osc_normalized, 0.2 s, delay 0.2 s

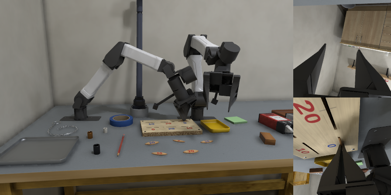R 153 212 32, -5 48 -87, -100 -10 1, 3. L 386 285 151, 79 -32 -52, 36 93 -2, 65. Camera 1044 43 334, -98 0 -22, 0 100 0

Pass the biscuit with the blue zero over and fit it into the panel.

[-0.038, -0.004, 0.001, -0.007, 0.017, 0.007, 0.43, 0.000, 0.000, 0.000, 0.000, 0.000, 0.000, -0.74]
